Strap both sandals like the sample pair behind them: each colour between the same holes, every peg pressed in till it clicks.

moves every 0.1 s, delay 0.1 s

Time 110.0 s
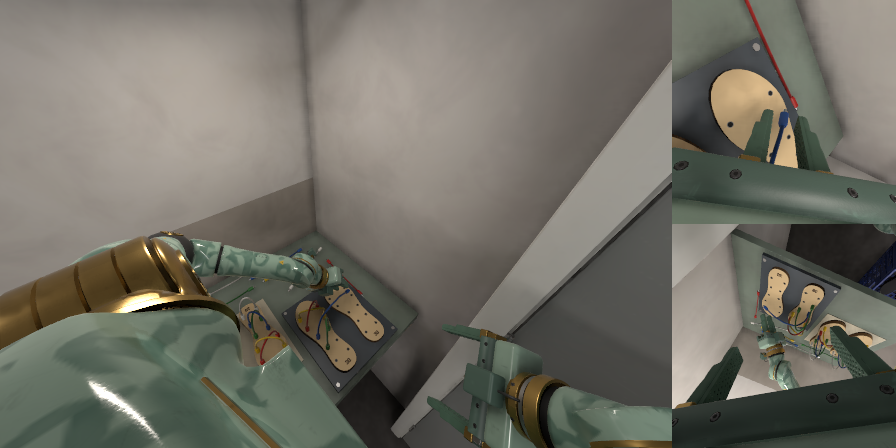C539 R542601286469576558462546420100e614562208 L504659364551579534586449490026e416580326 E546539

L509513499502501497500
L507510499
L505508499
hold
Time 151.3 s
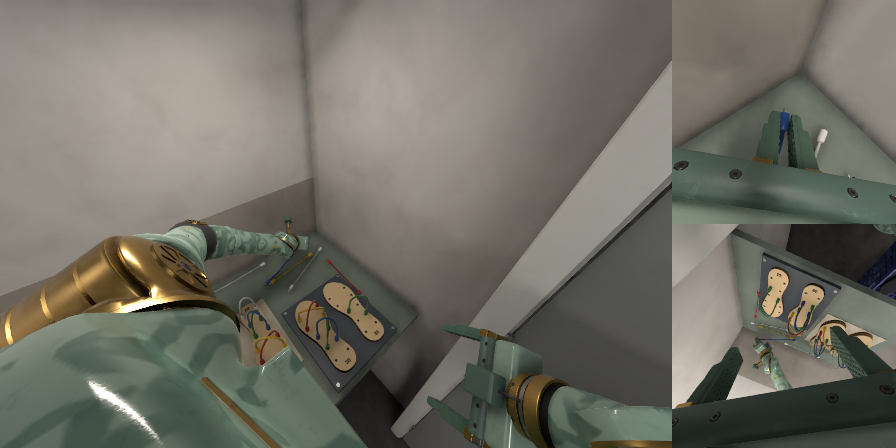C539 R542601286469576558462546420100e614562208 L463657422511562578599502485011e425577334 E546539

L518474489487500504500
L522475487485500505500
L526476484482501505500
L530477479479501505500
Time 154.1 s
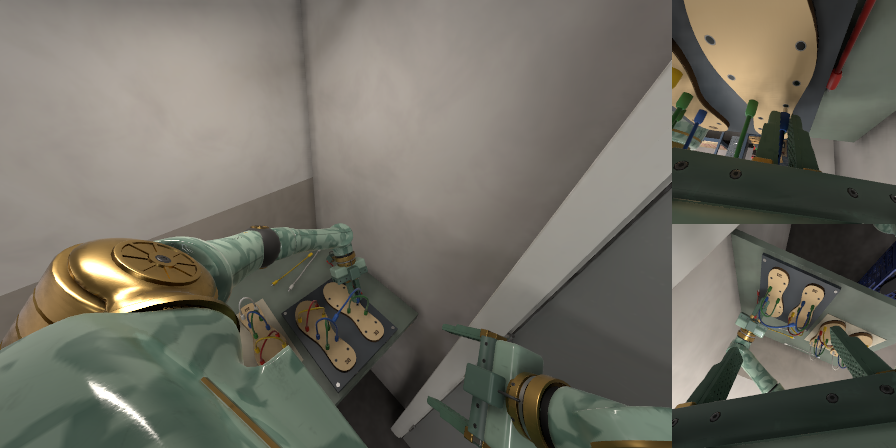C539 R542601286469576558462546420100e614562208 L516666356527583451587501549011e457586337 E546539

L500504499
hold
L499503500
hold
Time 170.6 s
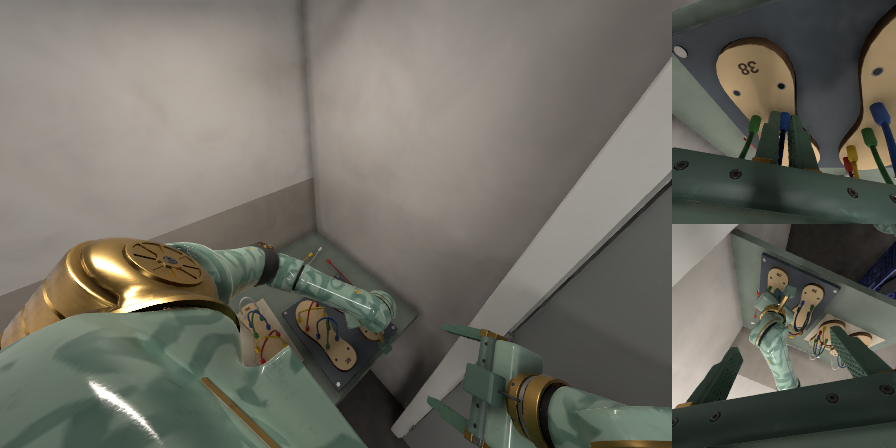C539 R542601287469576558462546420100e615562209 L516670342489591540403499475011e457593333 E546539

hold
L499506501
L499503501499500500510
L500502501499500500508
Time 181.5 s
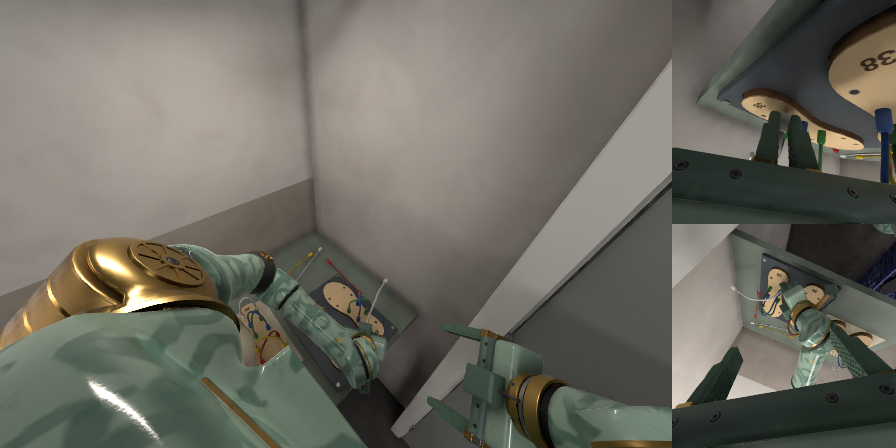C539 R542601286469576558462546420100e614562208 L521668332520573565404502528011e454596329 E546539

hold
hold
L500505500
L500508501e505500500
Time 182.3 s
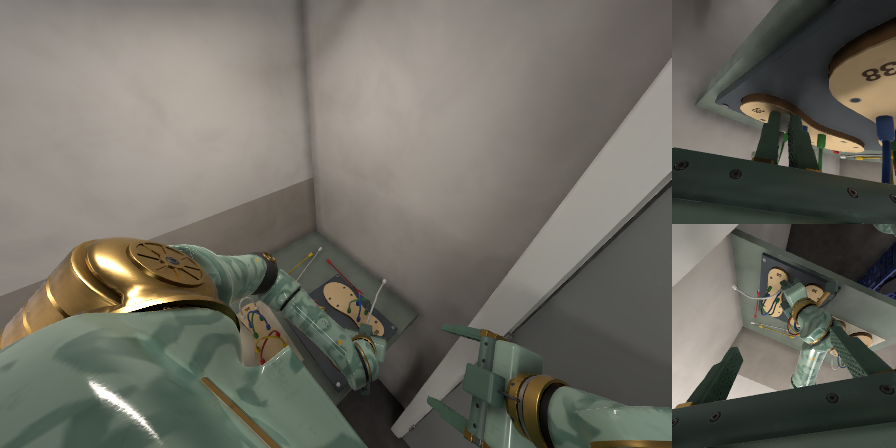C539 R542601287469576558462546420100e614562209 L521670332520572566404502528011e456596329 E546539

hold
hold
hold
hold
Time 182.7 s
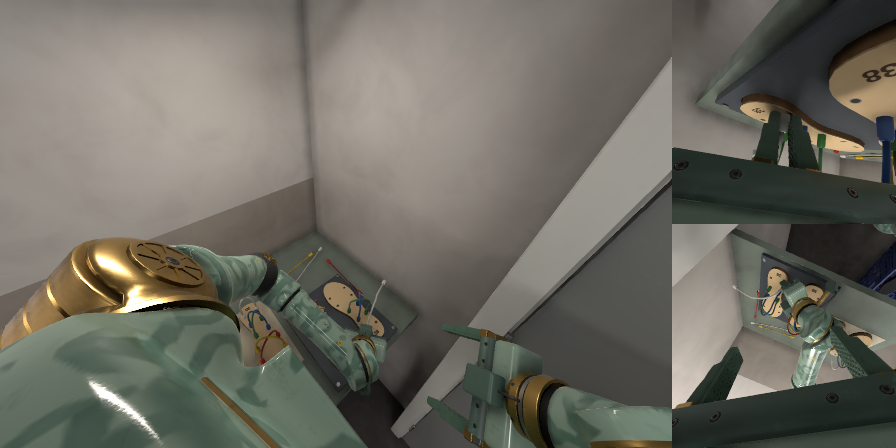C539 R542601287469576558462546420100e614562209 L521670332520572566404502527011e456597329 E546539

hold
hold
hold
hold
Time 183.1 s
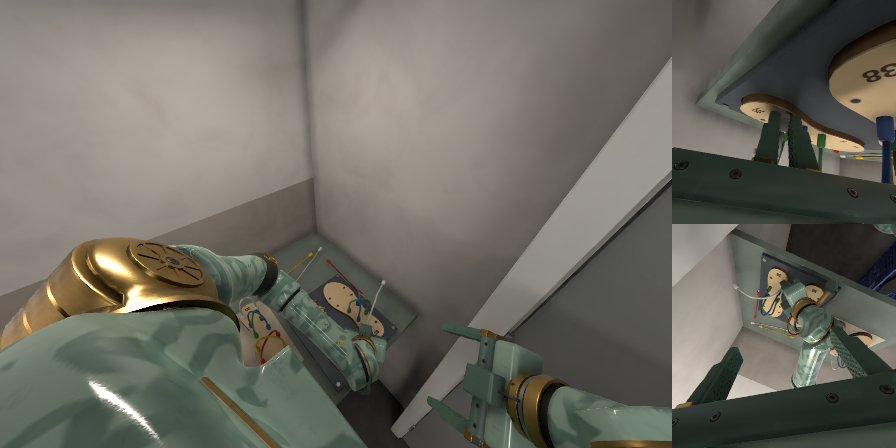C539 R542601287469576558462546420100e614562209 L521670333520572566404502527011e456597329 E546539

hold
hold
L500506501
L500503501497500500510
L500503501498500500508
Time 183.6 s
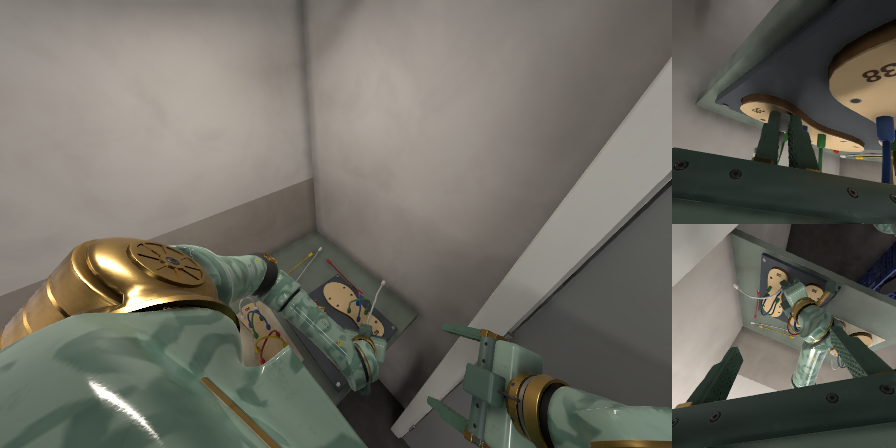C539 R542601287469576558462546420100e614562209 L521670332520572566404502528011e456597329 E546539

hold
hold
L498500500
L496493493
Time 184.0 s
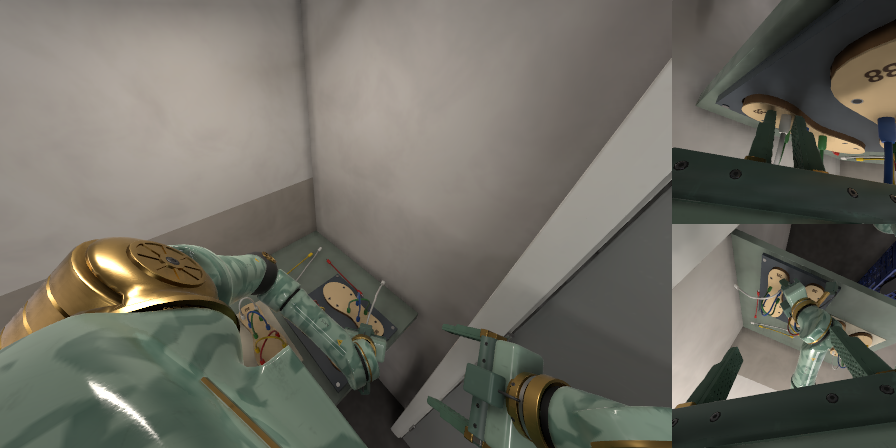C539 R542601286469576558462546420100e614562208 L521670332520573565404502528019e456596329 E546539

L494482485499500501500
L492470481499503504500e493498502
L490463482499507510507e493494506
L487460492498515520500e495486513
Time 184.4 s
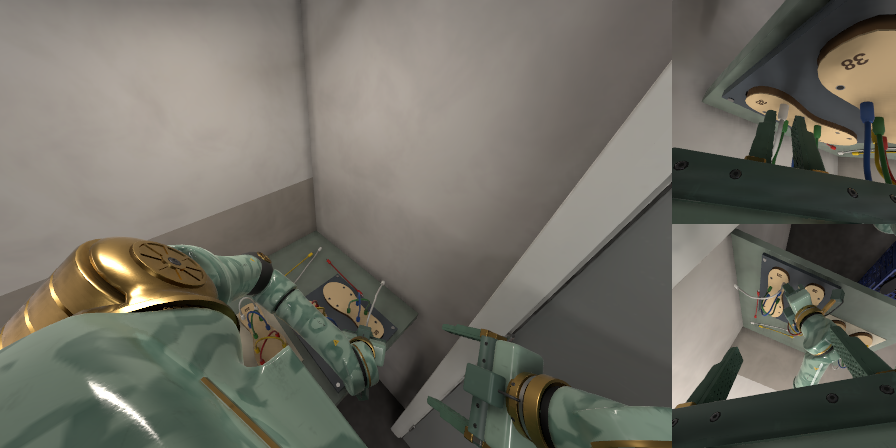C539 R542601286469576558462546420100e614562208 L519663327520574564404500529019e453596329 E546539

L485459502496523530500e498477519
L483463510495528534500e499471522
L484468514494529534500e500469522
L485473517493530533500
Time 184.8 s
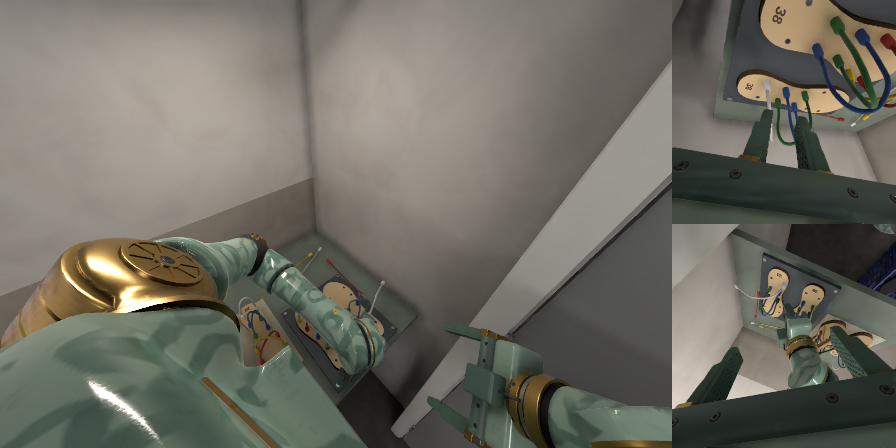C539 R542601286469576558462546420100e614562208 L513646326508583555424469557026e451587336 E546539

L487475518491530531500
L489478519490529529500
L490481520490529527500
L492484520490529525500
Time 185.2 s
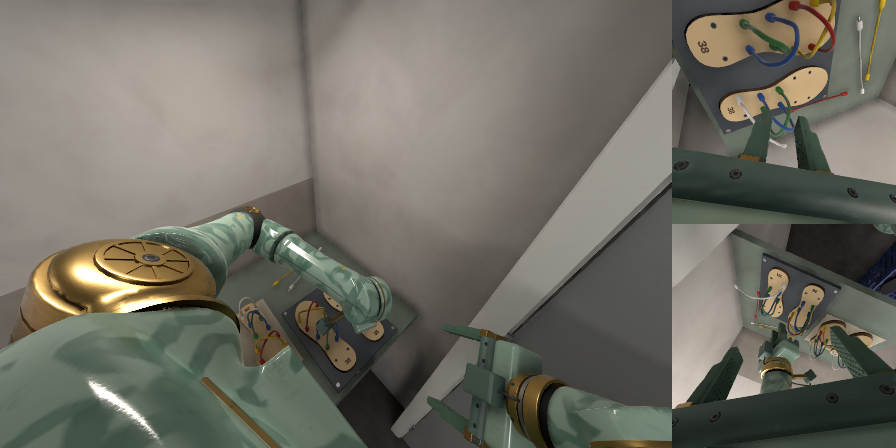C539 R542601286469576558462546420100e614562208 L507636333490589544474455585026e450575343 E546539

L495485520490529523500
L497487520489529520500
L499489519489529518500
L502492519489529517500
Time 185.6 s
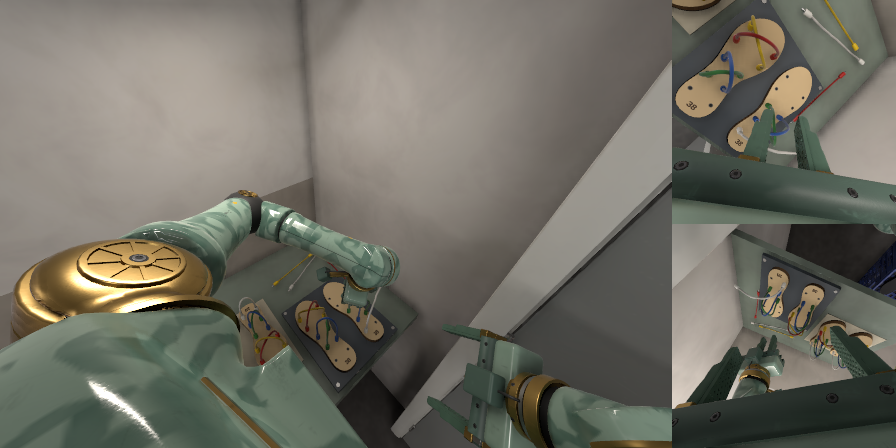C539 R542601286469576558462546420100e614562208 L505629342478590537527469591026e450568346 E546539

L505493519490529515500
L508495518490529512500
L510498518491529509500
L513500517493528507500e502510497
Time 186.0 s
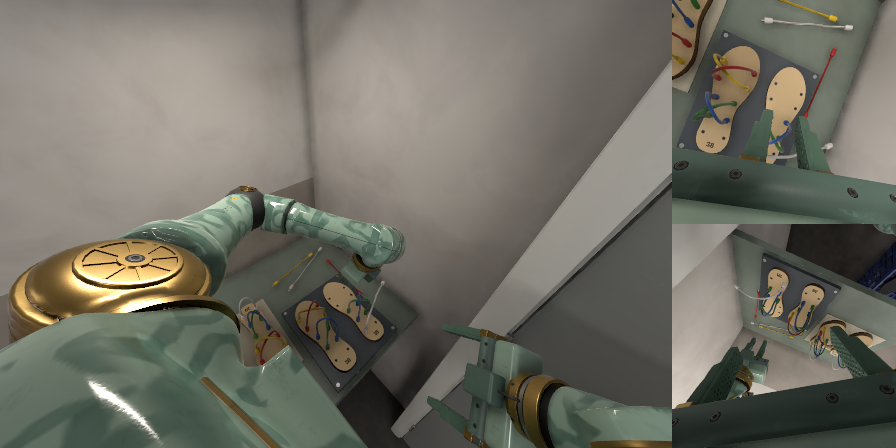C539 R542601286469576558462546420100e614562208 L507626350473590533567493574026e452567347 E546539

L515502516494528505500
L518505515496528503500
L521507515498528500500
L523511514500528499500
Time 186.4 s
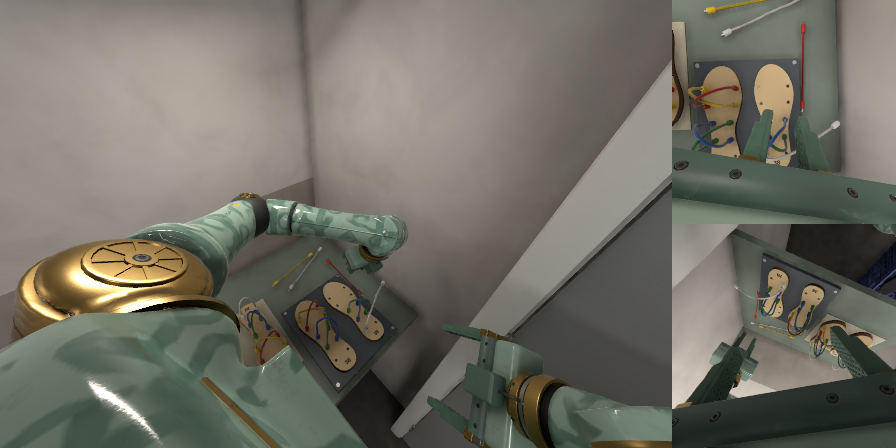C539 R542601286469576558462546420100e614562208 L513627357479592534591506540026e453571345 E546539

L525514514502528498500
L529519514504529496500
L531523513507529495500
L529525511509526495500
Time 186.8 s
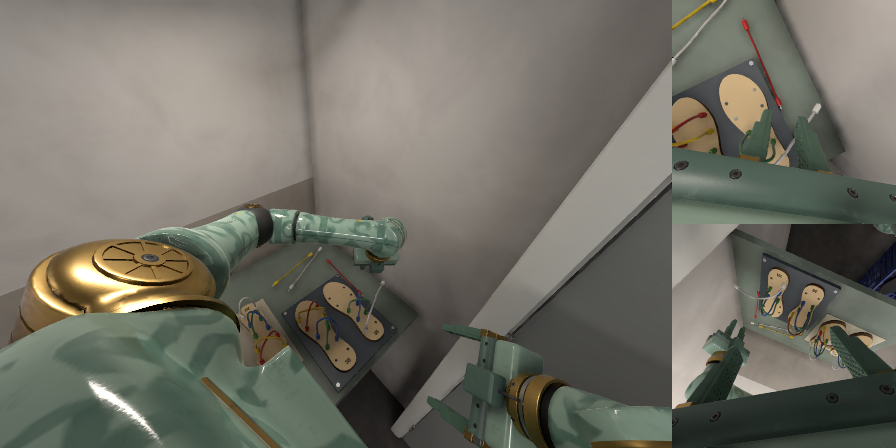C539 R542601286469576558462546420100e614562208 L524634364497592540600504500026e454576343 E546539

L524525509509522495500
L519526507508517496500
L514526505507514497500
L510525503506511497500
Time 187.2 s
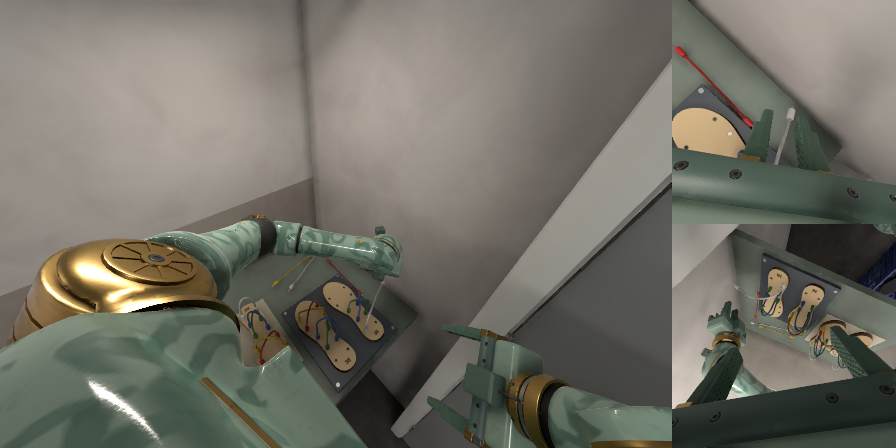C539 R542601286469576558462546420100e614562208 L535645368516586548595500468026e456581340 E546539

L507523502505508498500
L504515500503505499500
hold
L500500499501500499500
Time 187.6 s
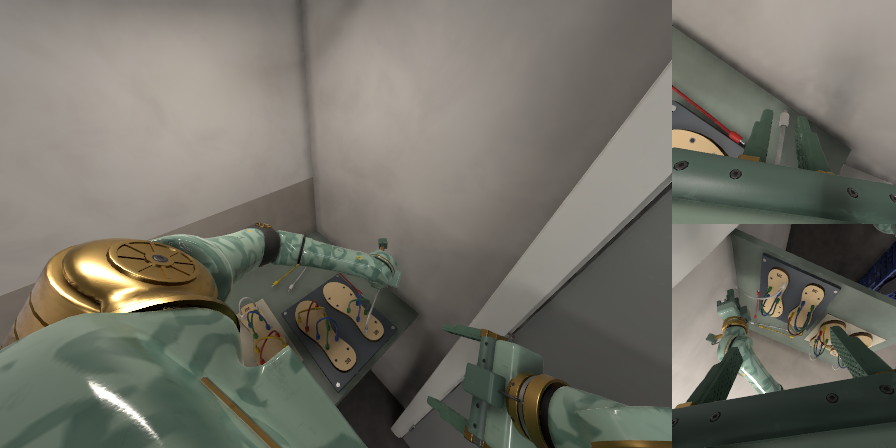C539 R542601286469576558462546420100e614562208 L538654370523582552590501457026e457585338 E546539

hold
hold
L502512501
L503523502
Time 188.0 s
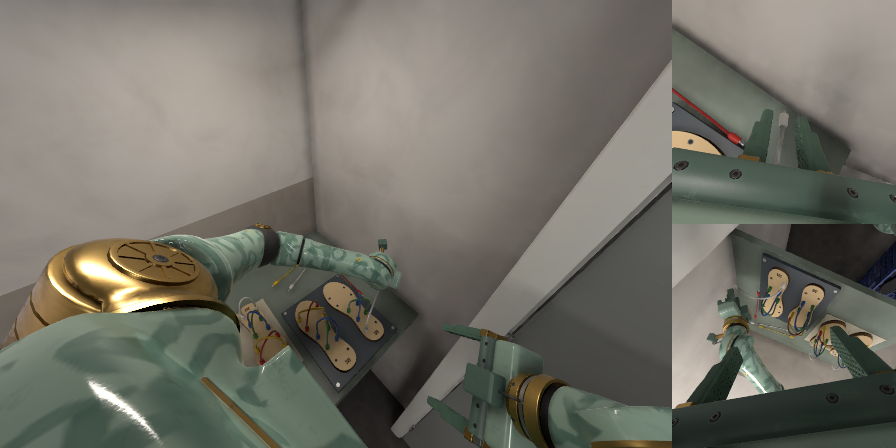C539 R542601286469576558462546420100e614562208 L538654370525582552590501456026e457585338 E546539

L503522502
L502515502
L501507501
L499502500500500500474
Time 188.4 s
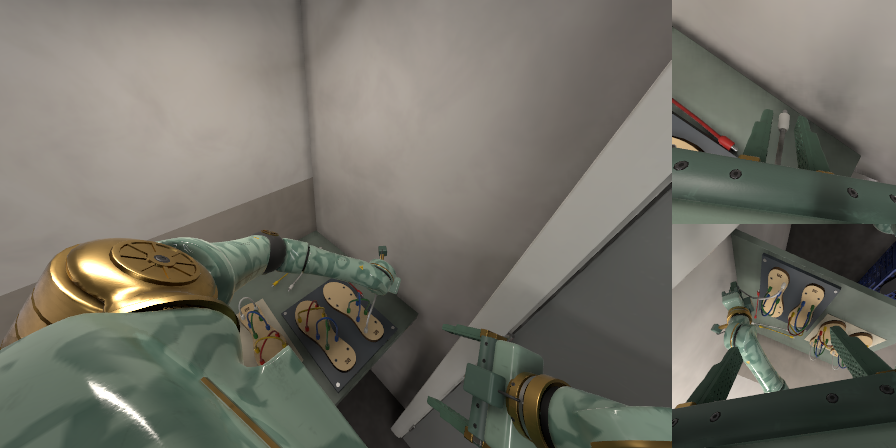C539 R542601286469576558462546420100e614562208 L539663371524582552590501456026e460588336 E546539

hold
L500499500
hold
L500498498500501500500
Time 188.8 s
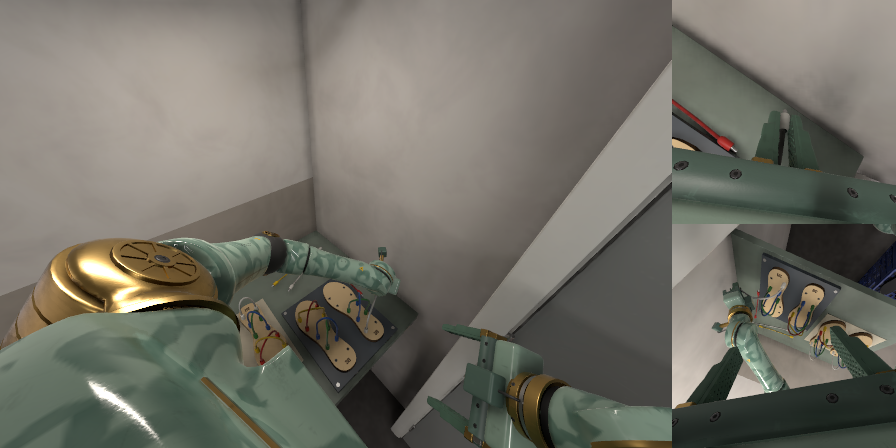C539 R542601286469576558462546420100e614562208 L539663371524582552590501456011e461588336 E546539

L501491491500507505500
L501485484500515511500
L500484478500521516500
L499488473499525519500
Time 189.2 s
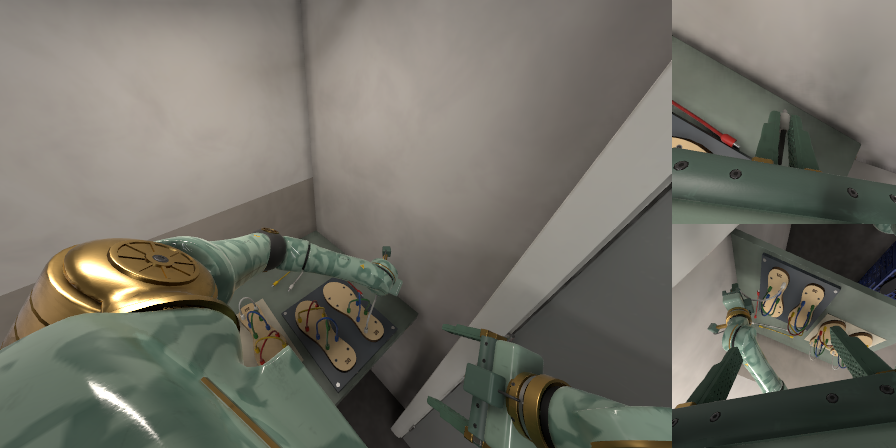C539 R542601286469576558462546420100e614562208 L539660367524583550584508447011e460586337 E546539

L497492472498526521500
L496495474498526522500
L495497475496525523500
L493498477494524524500
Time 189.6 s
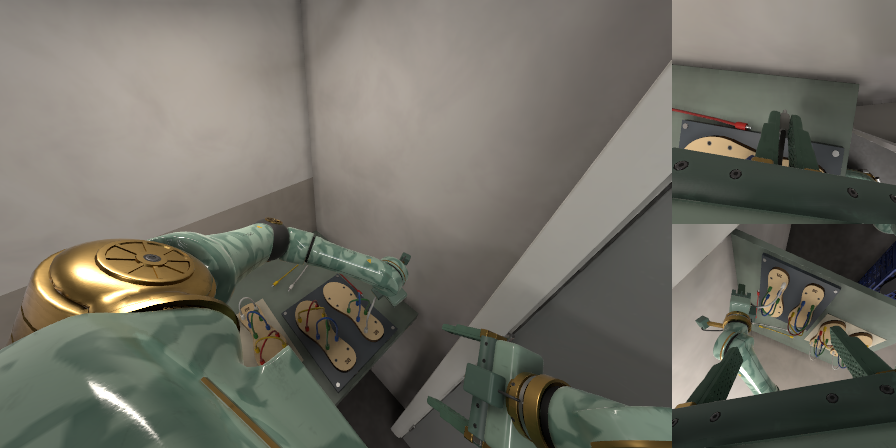C539 R542601286469576558462546420100e614562208 L538656356515590541553527420011e463582340 E546539

L492500480492523525500
L491501481491522525500
L490502483489521524500
L490504485487520524500
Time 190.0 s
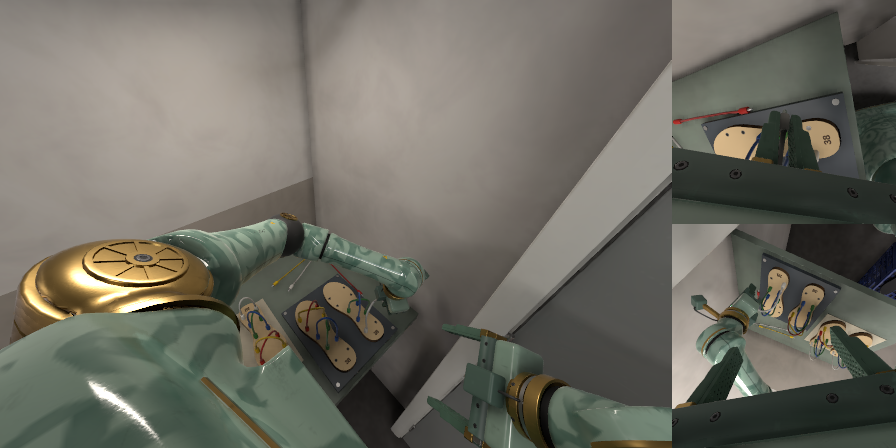C539 R542601286469576558462546420100e614562208 L535656347493595529512530405011e472579340 E546539

L489507486486518524500
L489511487486516522500
L492515492489511514500
L496516496494505507500
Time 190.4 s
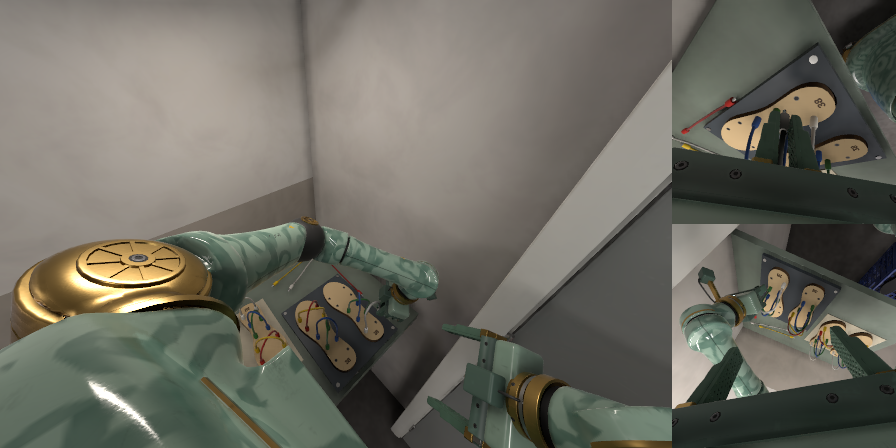C539 R542601286469576558462546420100e614562208 L531658342469594517481511402011e483580336 E546539

L497511498
hold
L500500500500500500500
hold
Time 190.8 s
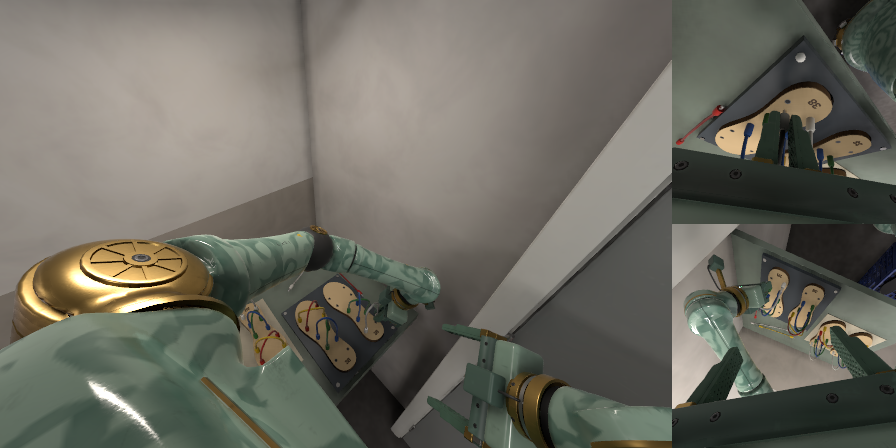C539 R542601286469576558462546420100e614562208 L529664341461591512473501404011e486582333 E546539

L500499500
L500500500500500499500
L499504499499500497500
L499509499497500496500
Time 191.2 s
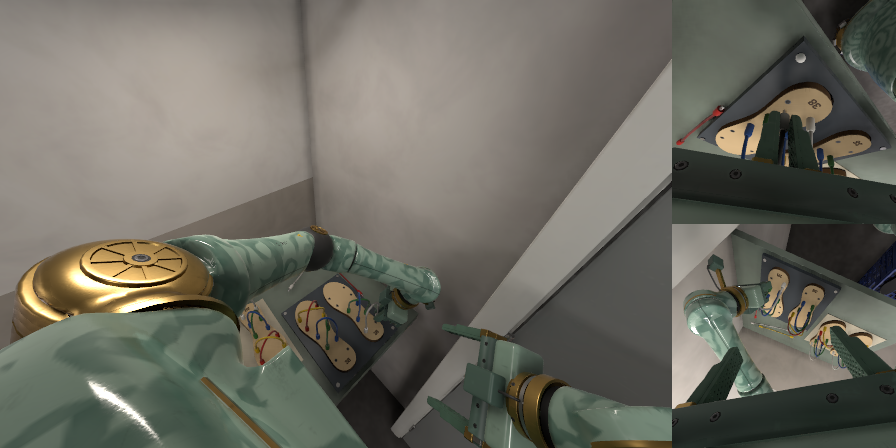C539 R542601286469576558462546420100e614562208 L529664341461591512473501404011e486582333 E546539

L500509499498500497500
L500507499499500498500
L500505499
L500504500
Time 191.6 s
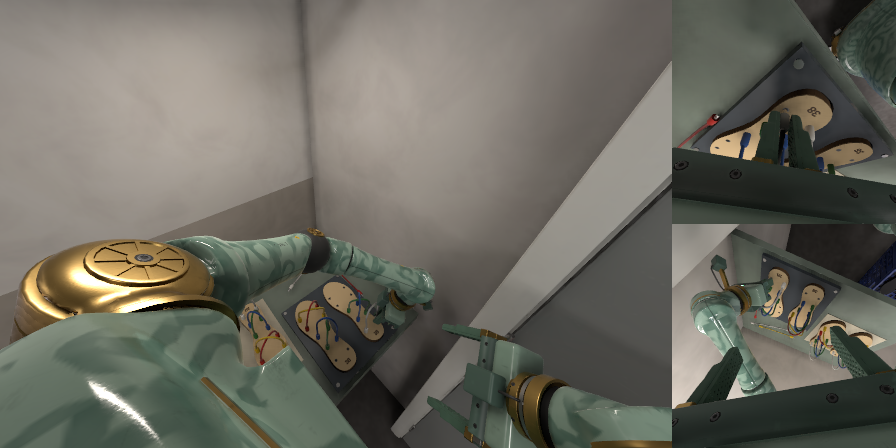C539 R542601286469576558462546420100e614562208 L529667340464593509473499404011e484584333 E546539

L500503500
hold
hold
L499507500
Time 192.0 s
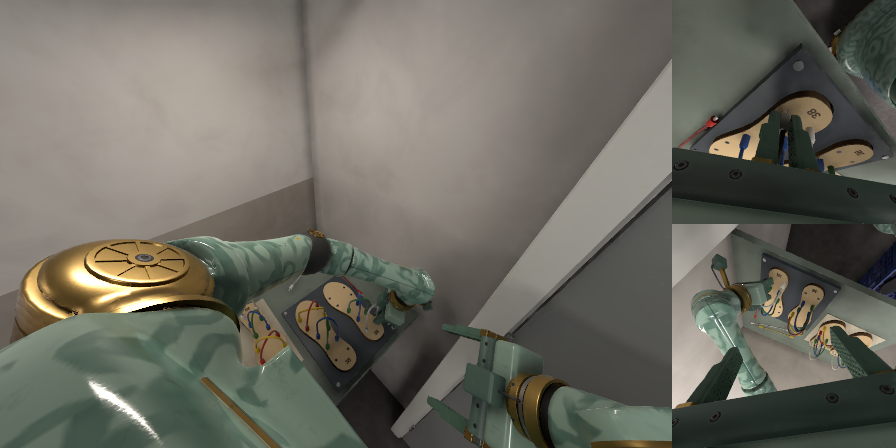C539 R542601286469576558462546420100e614562208 L530668341465593509473499404011e485584333 E546539

L499510500
L498513500
L498515500
L498513500
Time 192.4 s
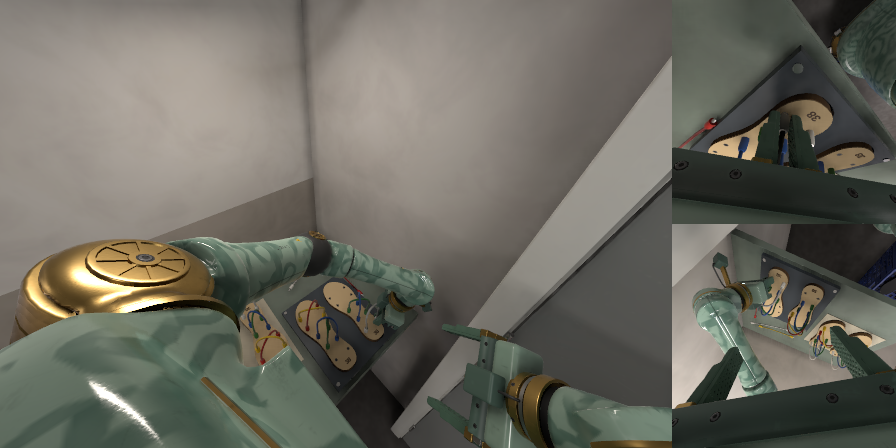C539 R542601287469576558462546420100e614562209 L530670341465593509473499404011e486585332 E546539

hold
hold
hold
L499505501
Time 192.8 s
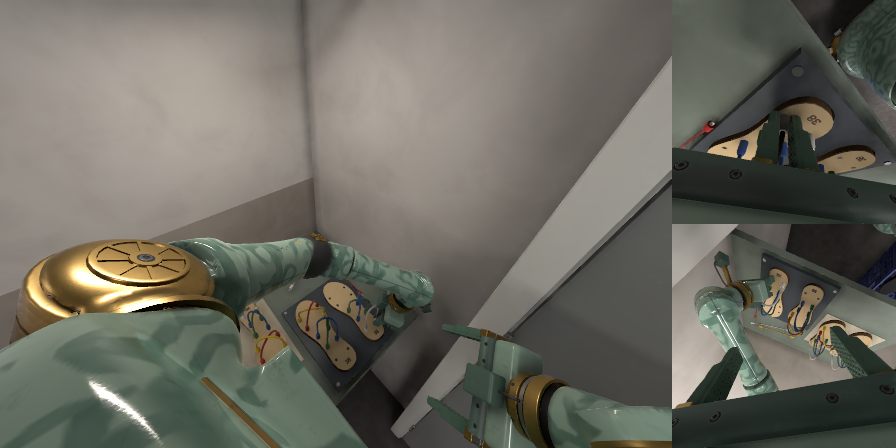C539 R542601287469576558462546420100e614562209 L530670341465593509473499404011e486586332 E546539

L499503501500500500510
L499503501500500500508
L499502500
hold
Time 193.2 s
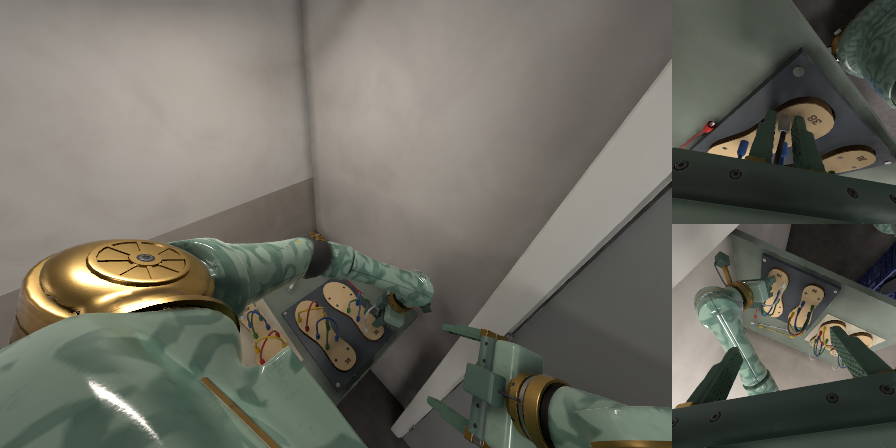C539 R542601286469576558462546420100e614562208 L529670341464593509473499404019e486586331 E546539

L500500500
L503490499
L508477497
L513465496
L515458496
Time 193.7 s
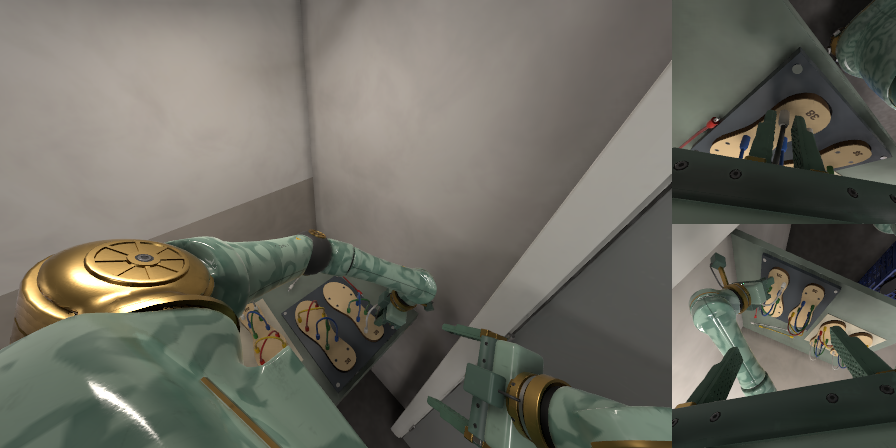C539 R542601286469576558462546420100e614562208 L530668340465593509473499404019e485584333 E546539

L515450497502499499500e505473514
L513444497504499497507e502468517
L508440498508498493500
L503438500513496488500
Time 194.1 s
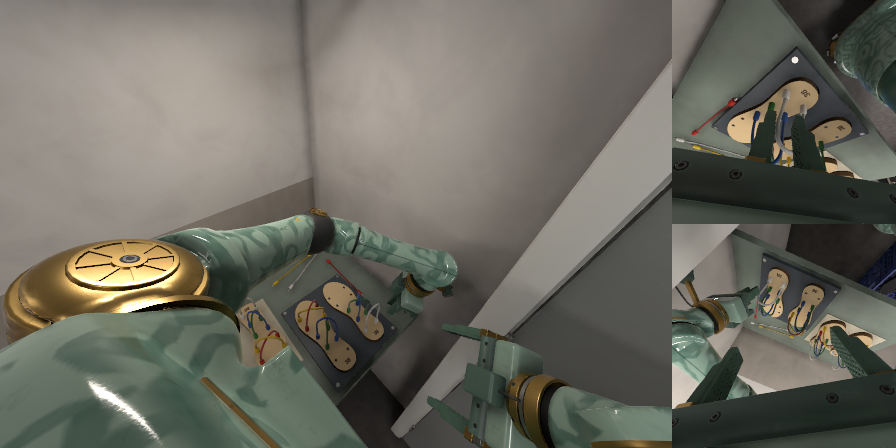C539 R542601286469576558462546420100e614562208 L537645338467594512474503403026e487573338 E546539

L496440504517492481500
L488444509520488474500
L479455516519484468500
L472466523516480465500
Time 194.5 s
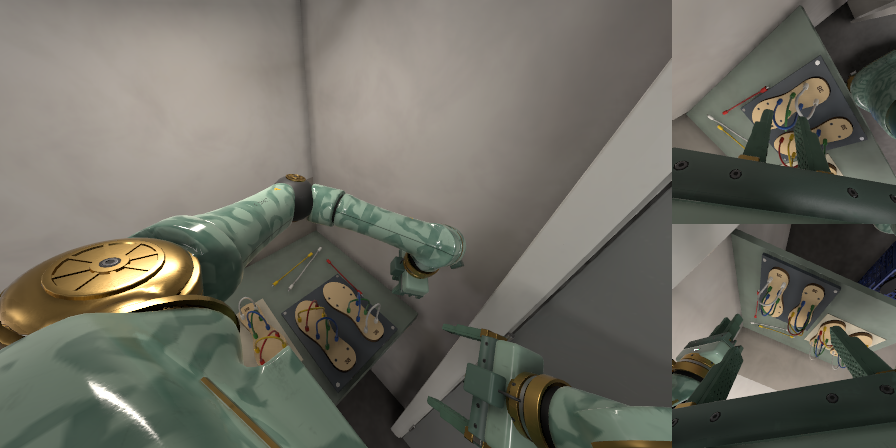C539 R542601286469576558462546420100e614562208 L536620340491594532489531406026e475559348 E546539

L466479533511476465500
L463489541507473466500
L461499547504471470500
L462506549502472475500
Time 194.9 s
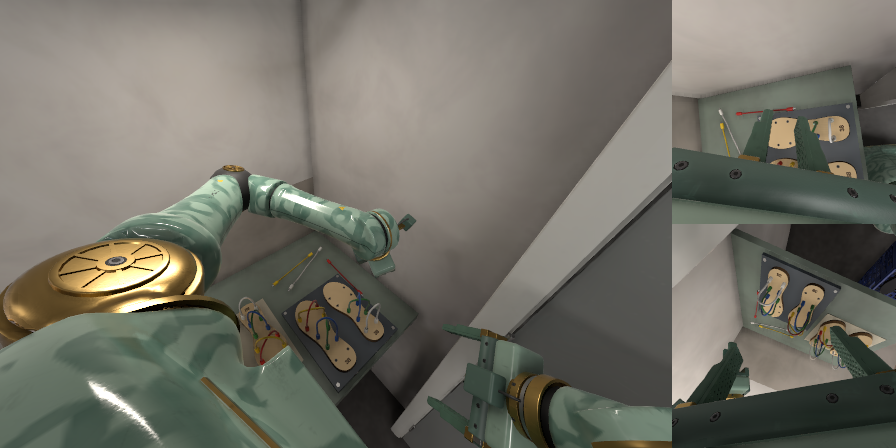C539 R542601286469576558462546420100e614562208 L523610353522583551540541418026e444556349 E546539

L464511550501474480500
L466515550500476483500
L467519550500478485500
L468521549501480487500
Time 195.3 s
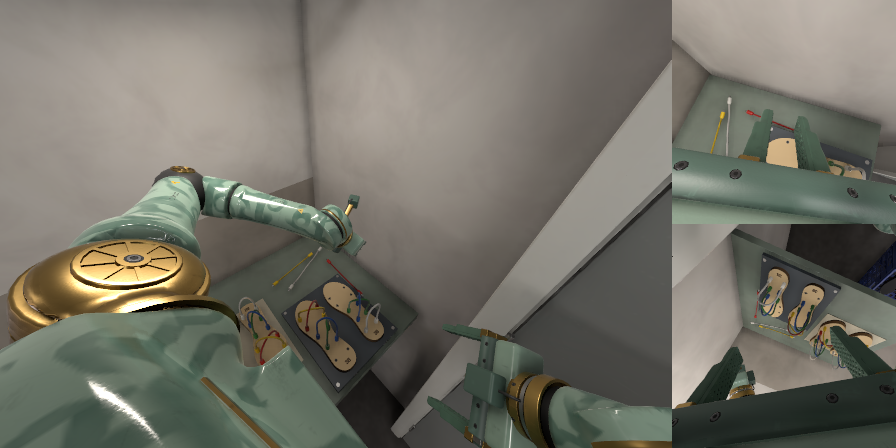C539 R542601286469576558462546420100e614562208 L507614374525574562578522442026e425554343 E546539

L469524549501482489500
L471527548500484490500
L473530547500486491500
L474533546501489493500
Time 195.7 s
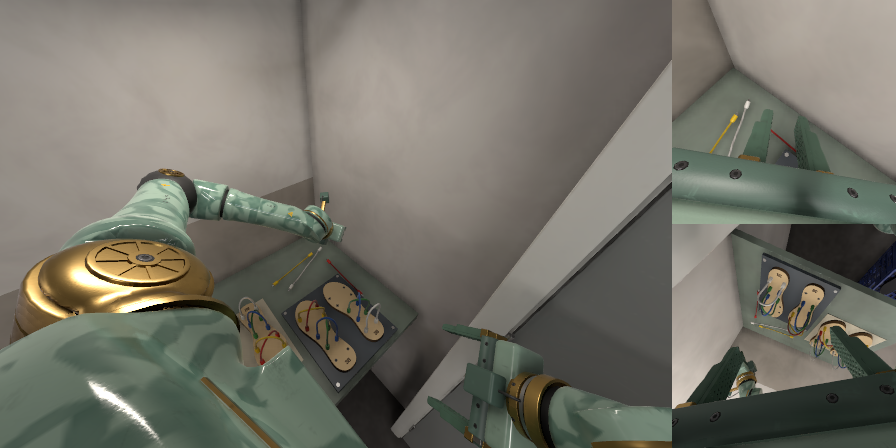C539 R542601286469576558462546420100e614562208 L494624396520570569594507466026e421555341 E546539

L476537543501493496500e514513504
L479538539500496498500
L485534531
L489530521
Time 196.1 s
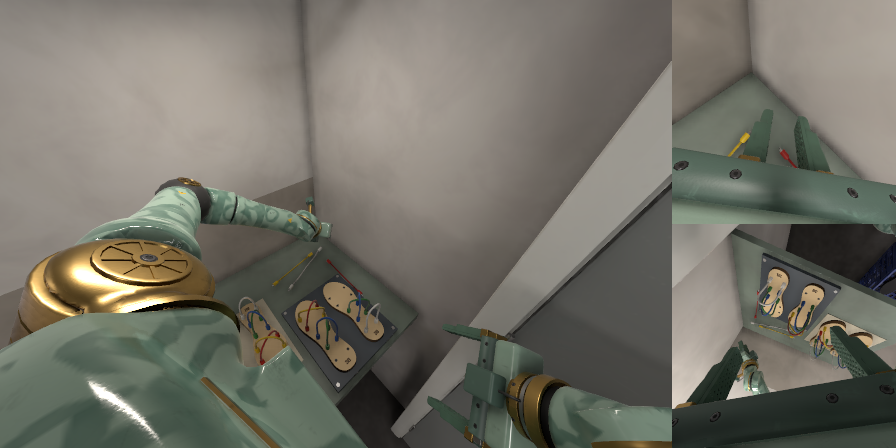C539 R542601286469576558462546420100e614562208 L485637412517568572597501477026e426560342 E546539

L493528515
L495528512
L497528510
L498529507
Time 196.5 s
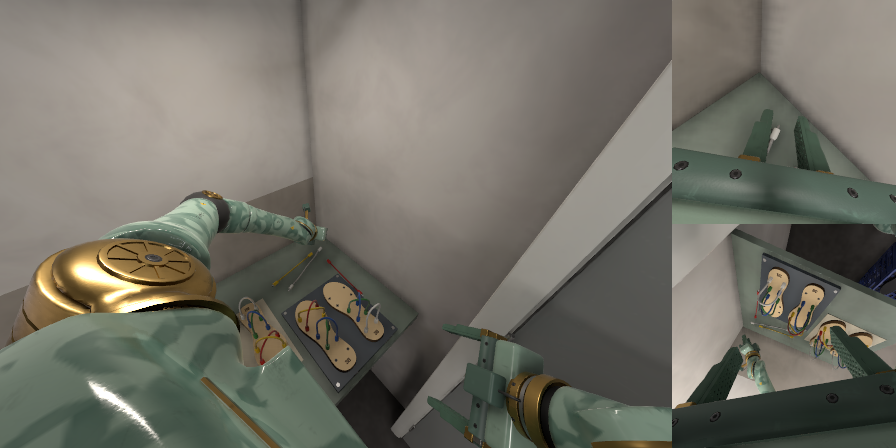C539 R542601286469576558462546420100e614562208 L480650422516568572597500478026e433568343 E546539

L500528504
L501526502
L502516500
hold
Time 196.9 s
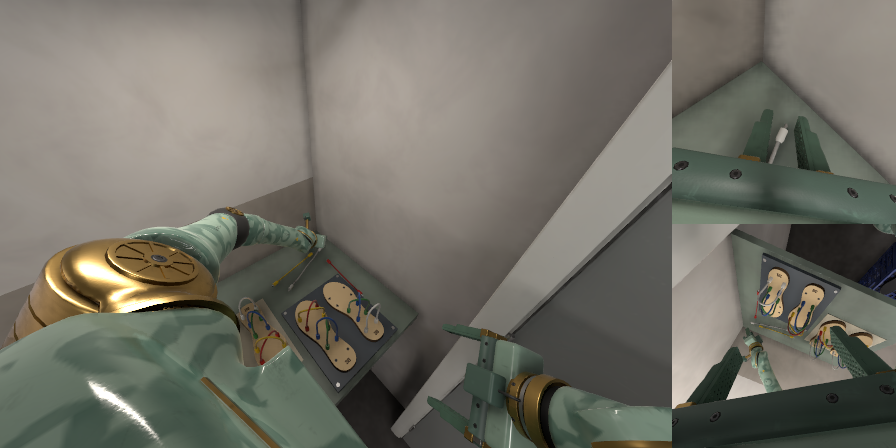C539 R542601286469576558462546420100e614562208 L479662425516568572597500477026e442577341 E546539

hold
hold
L501509499
L503519497500501500500
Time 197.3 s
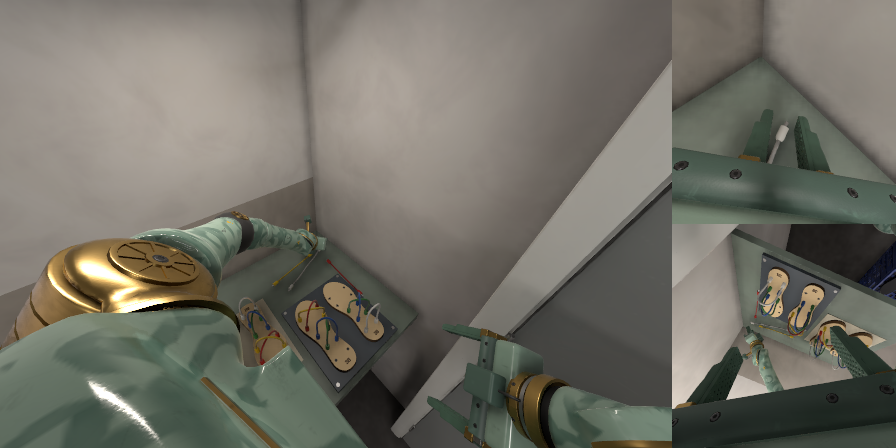C539 R542601286469576558462546420100e614562208 L479665425516568572597501477026e443578340 E546539

L504520497
L501515498
L500510498
L500507499
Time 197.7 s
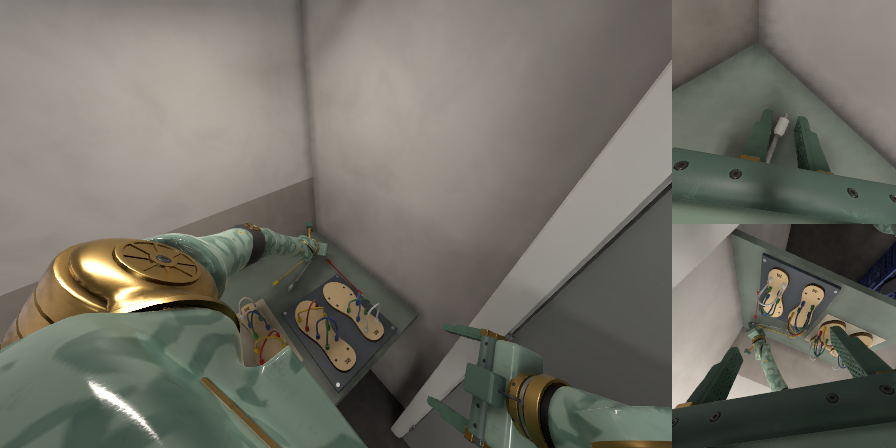C539 R542601286469576558462546420100e614562208 L480672425517568572597501476026e450585337 E546539

L500505500
L500504499
L499503500500500500474
hold
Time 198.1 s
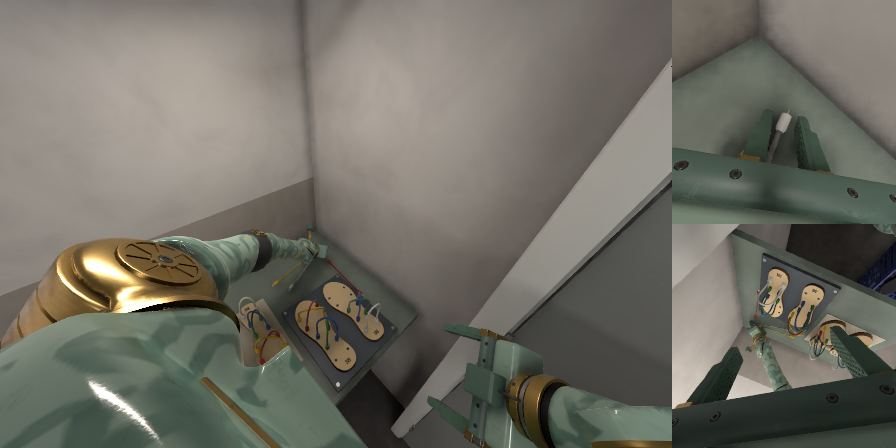C539 R542601286469576558462546420100e614562208 L480674425517567572597501476026e453587336 E546539

hold
hold
hold
hold
L501497500
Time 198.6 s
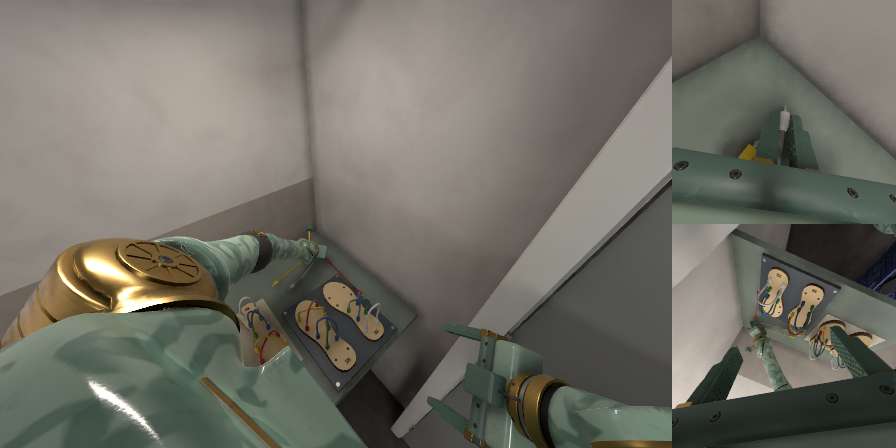C539 R542601286469576558462546420100e614562208 L480674425517567572597500476011e453588336 E546539

L501489500
L500475500
L501463498
L502451495499500500500
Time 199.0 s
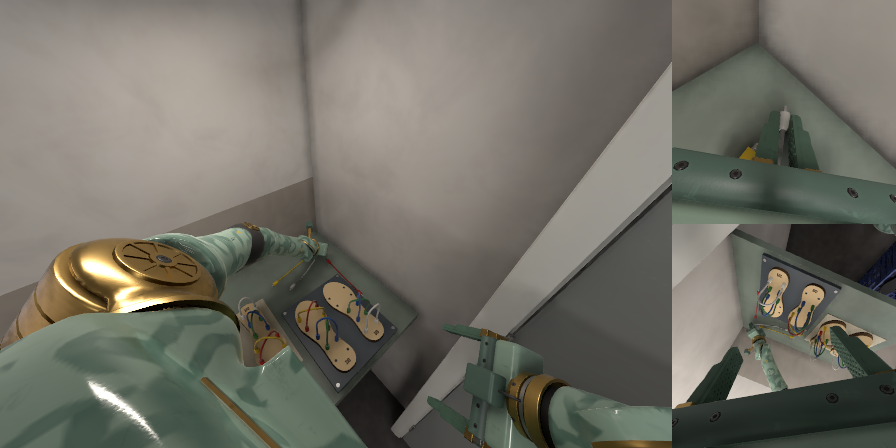C539 R542601286469576558462546420100e614562208 L480669424517567572597501477011e447582338 E546539

L503443492497499500500
L505441487494496500500
L507441482492492500500
L509443476489488500500
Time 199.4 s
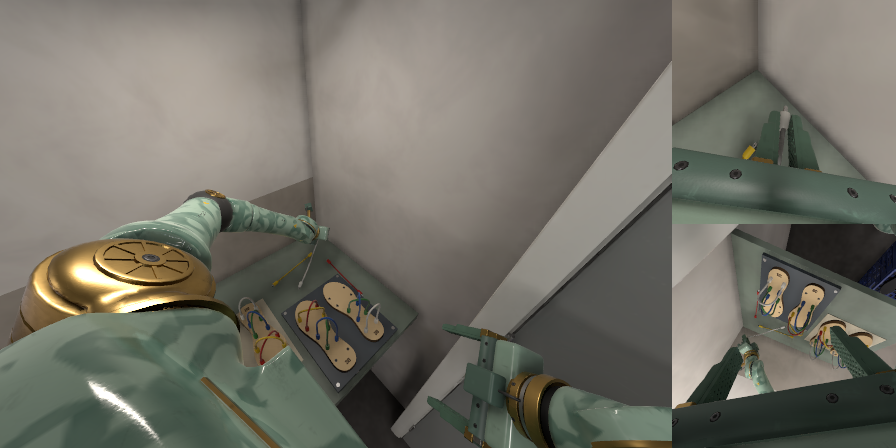C539 R542601286469576558462546420100e614562208 L481650422515569570598500479011e432565343 E546539

L511446471487485499500
L513449467485482497500
L514453463483478496500
L515458457481475494500
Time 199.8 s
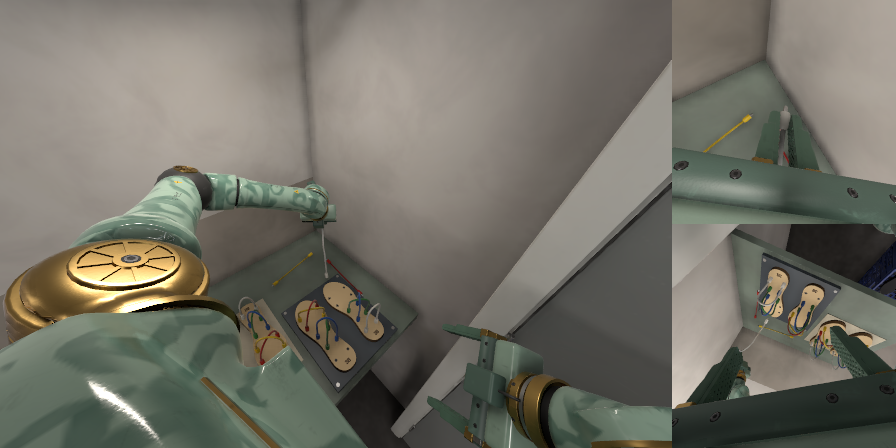C539 R542601286469576558462546420100e614562208 L486624409503581558600495502011e427553344 E546539

L515463453481472491500
L514470450481470489500e504487503
L514477447482469487500e499487501
L512485444483468484500
